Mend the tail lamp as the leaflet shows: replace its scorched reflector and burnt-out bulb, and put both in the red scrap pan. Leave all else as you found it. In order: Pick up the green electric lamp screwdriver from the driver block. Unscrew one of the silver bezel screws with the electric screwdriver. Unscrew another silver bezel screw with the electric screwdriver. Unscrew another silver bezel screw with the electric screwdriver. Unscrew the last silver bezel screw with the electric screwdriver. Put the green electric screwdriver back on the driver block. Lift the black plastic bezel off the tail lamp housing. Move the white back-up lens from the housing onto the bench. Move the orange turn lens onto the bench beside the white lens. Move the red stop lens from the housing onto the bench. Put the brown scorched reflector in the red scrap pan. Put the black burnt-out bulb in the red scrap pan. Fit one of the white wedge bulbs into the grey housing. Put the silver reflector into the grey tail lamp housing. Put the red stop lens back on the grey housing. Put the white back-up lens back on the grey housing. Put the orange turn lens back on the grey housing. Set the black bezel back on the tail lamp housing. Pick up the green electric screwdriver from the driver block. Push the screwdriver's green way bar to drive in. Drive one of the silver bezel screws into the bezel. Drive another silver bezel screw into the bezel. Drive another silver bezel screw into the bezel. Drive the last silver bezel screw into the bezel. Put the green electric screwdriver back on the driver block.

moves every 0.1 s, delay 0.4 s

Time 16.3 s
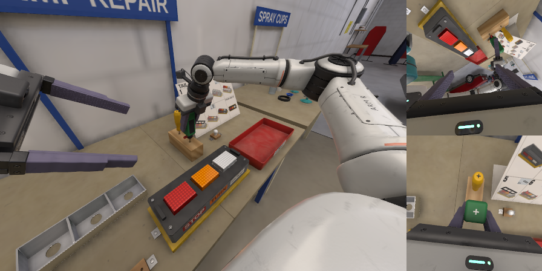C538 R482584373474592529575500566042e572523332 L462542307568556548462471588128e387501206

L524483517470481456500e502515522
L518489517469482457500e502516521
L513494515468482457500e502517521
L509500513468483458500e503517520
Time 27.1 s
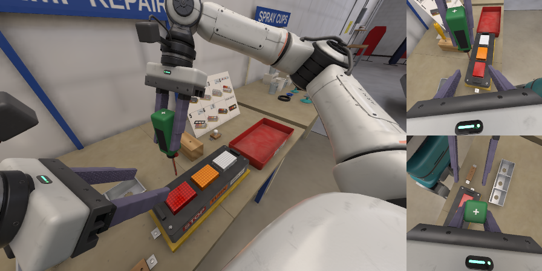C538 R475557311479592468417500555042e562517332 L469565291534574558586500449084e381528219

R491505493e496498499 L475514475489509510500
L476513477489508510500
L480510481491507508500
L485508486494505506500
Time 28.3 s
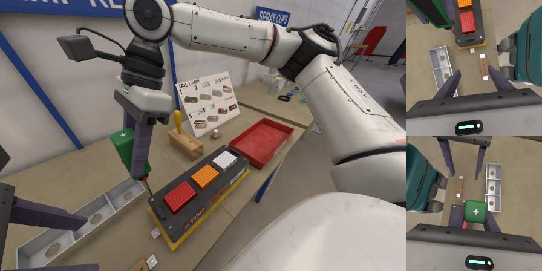C538 R460560299472592474432500573042e552511331 L447577269521596520568500427084e377529207

R501512501
R501509500
R500509499
R500511500
R500512500
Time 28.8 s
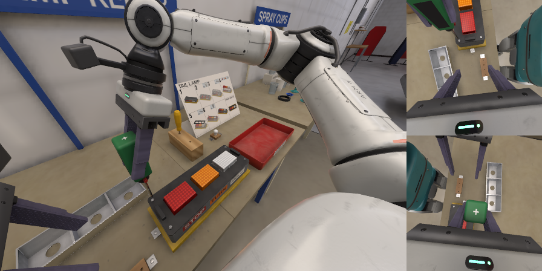C538 R460563299472592474432500573042e552513331 L447577269521596520568500427084e377528207

R500512500
hold
hold
hold
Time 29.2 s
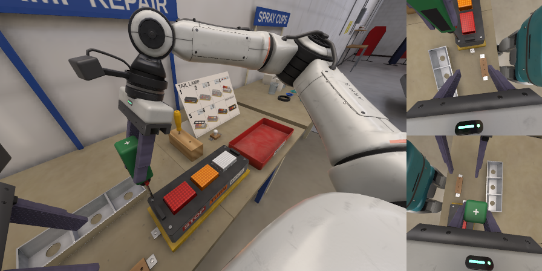C538 R460565299471592475432499573042e552514332 L447577269521596520568500427084e377529207

hold
hold
hold
hold
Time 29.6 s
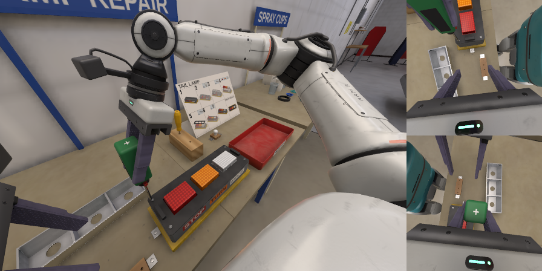C538 R460565299470591473432500573042e553515333 L447577269521596520568500427084e377529208

hold
hold
L499500501
hold
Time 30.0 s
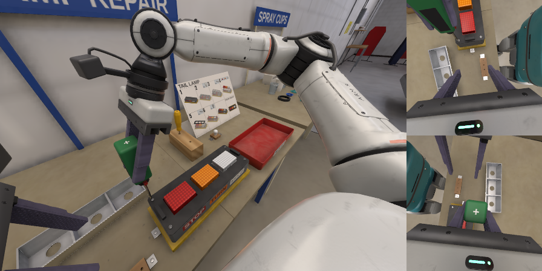C538 R460565299470592473432499573042e553515332 L447577269521596520568500427084e377529208

hold
hold
hold
hold
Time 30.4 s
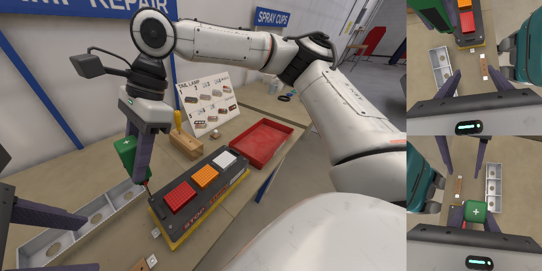C538 R460565299470592473432499573042e553515332 L447577269521596520568500427084e377529208

hold
hold
hold
hold
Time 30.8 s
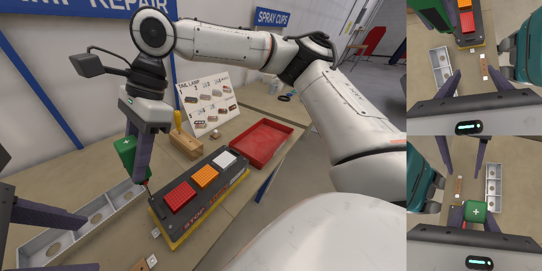C538 R460564299470592473432499573042e553514332 L447577269521596520568500427084e377529208

hold
hold
hold
hold
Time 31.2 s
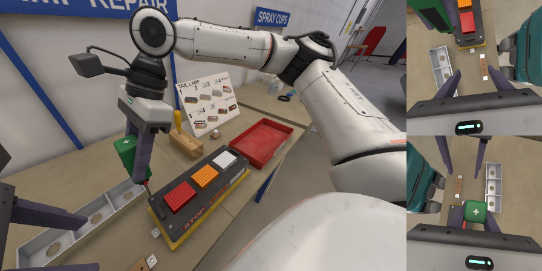C538 R460564299470592474432499573042e553514332 L447577269521596520568500427084e377528208

hold
hold
R499507501
R501499500
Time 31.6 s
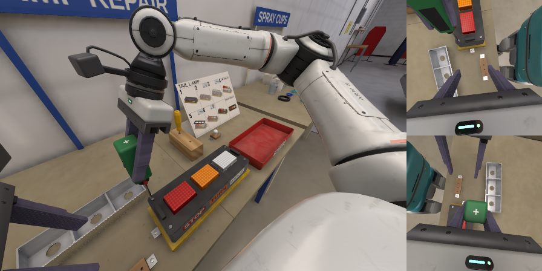C538 R460564299470592474432499573042e553514332 L447577269521596520568500427084e377528208

R502489501e496491497
R502479498e498486495
R511481487e507489496
R522490477e516494497
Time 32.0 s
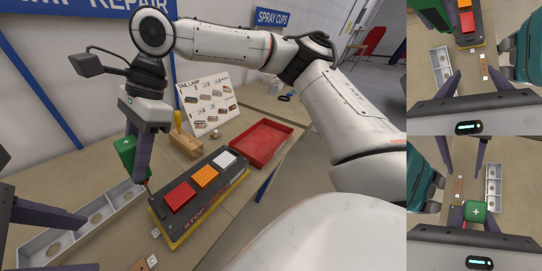C538 R460564299470592474432499573042e553514332 L447577269521596520568500427084e377529207

R529498470e521497497
R530503469e521498497
R525506473e517499498
R519505480e512500498
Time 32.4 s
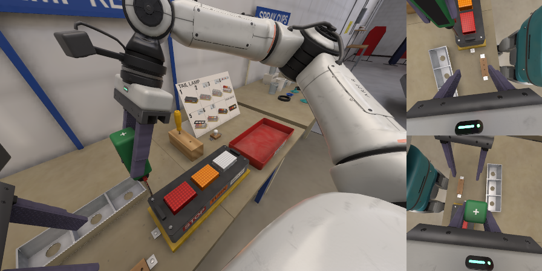C538 R462559297472592474432500573042e553511331 L447577269521596520568500427084e377528207

R510503490
R503500497
hold
hold
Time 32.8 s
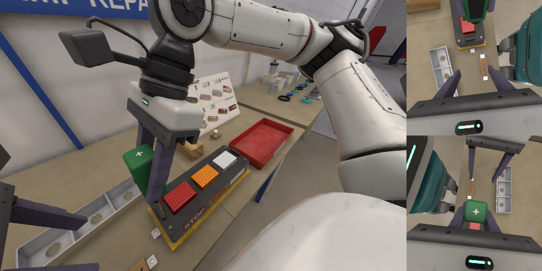C538 R474560284471592475432499573042e562509329 L447577269521596520568500427084e377528207

hold
hold
hold
R500506500
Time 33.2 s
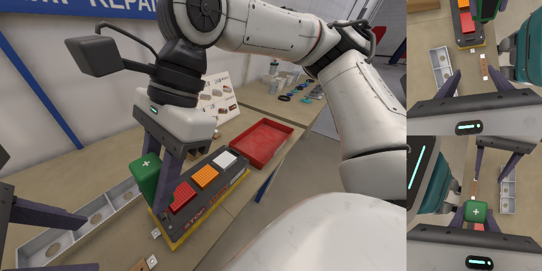C538 R477560281472592474432500573042e564509329 L447577269521596520568500427084e377528207

R500513500
R500513500
R500510500
R501510500
R501511501
R501511501
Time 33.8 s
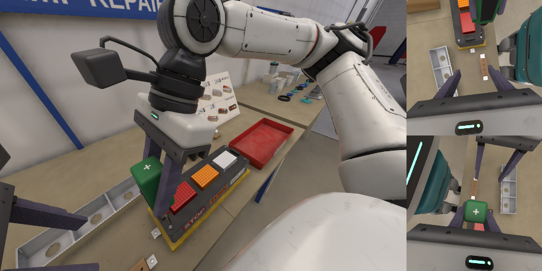C538 R477563281472592474432500573042e564511329 L447577269521596520568500427084e377528207

hold
hold
hold
hold
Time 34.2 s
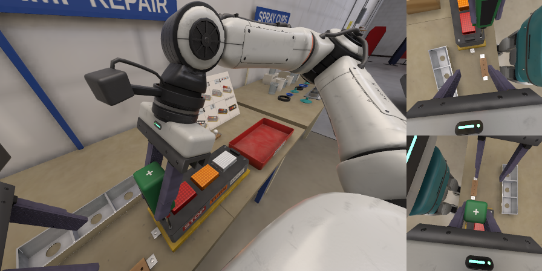C538 R476566282471592474432500573042e564512330 L447577269521596520568500427084e377528207

hold
hold
hold
hold
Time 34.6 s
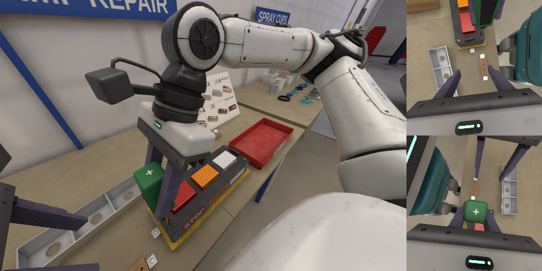C538 R476565282471592473432500573042e564513330 L447577269521596520568500427084e377529207

hold
hold
hold
hold
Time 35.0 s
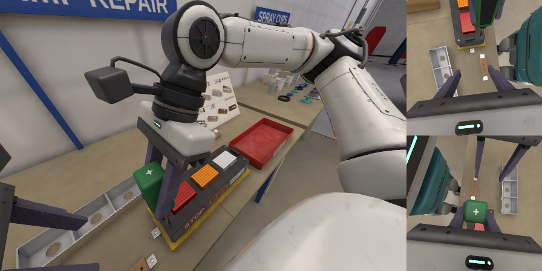C538 R476565282471592473432500573042e564512330 L447577269521596520568500427084e377528207

hold
hold
hold
hold
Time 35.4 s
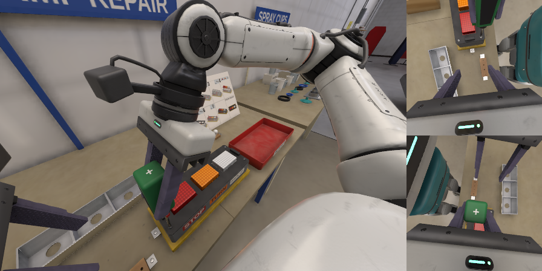C538 R476565282471592473432500574042e564512330 L447577269521596520568500427084e377528207

hold
hold
hold
hold
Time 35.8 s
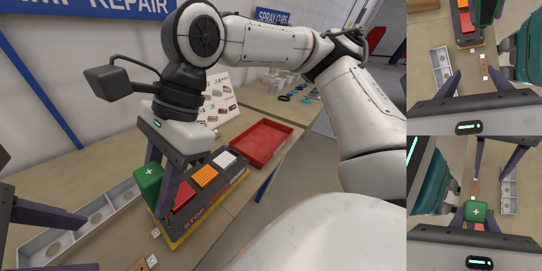C538 R476565282471592473432500574042e564512330 L447577269521596520568500427084e377528208

hold
hold
hold
R501507501
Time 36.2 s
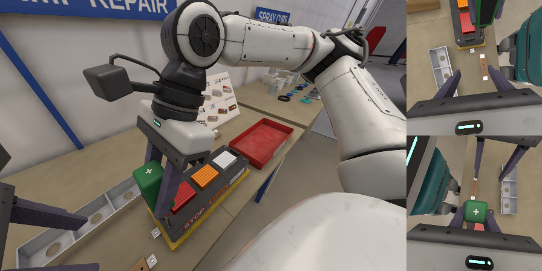C538 R476565282471592474432500574042e564512330 L447577269521596520568500427084e377528208

R501499501500499499500
R500488500e499491497
R502477502
R514477512501499501500
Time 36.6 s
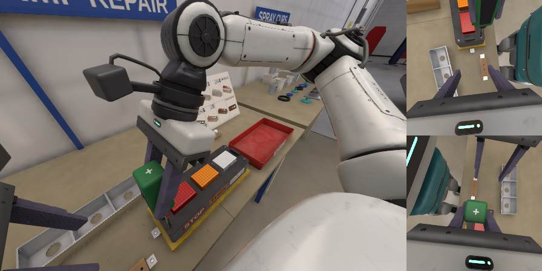C538 R476565282471592474432500574042e564512330 L447577269521596520568500427084e377528208

R527485525500497501500
R536492533499496500500
R538495535500495499500e538518494
R538497535501495499500e537516491
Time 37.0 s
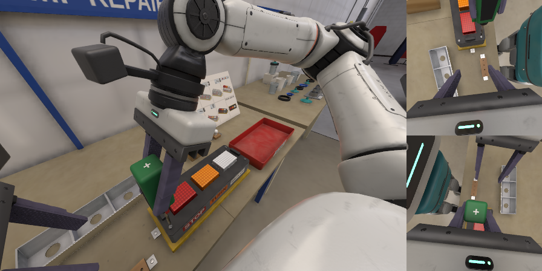C538 R477560282472592473432500573042e564510329 L447577269521596520568500427084e377528207

R539499535501496500500e535517489
R540500536500496500500
R540501536500495499500
R539501536500495499500
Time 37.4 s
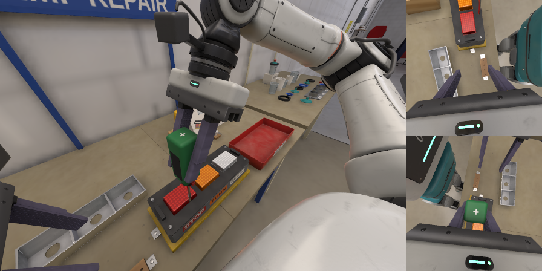C538 R491555294473592471428500569042e579517327 L447577269521596520568500427084e377528207

R539501536501496499500
R539503536501496499500
R539504536500495499500
R538505536500495499500
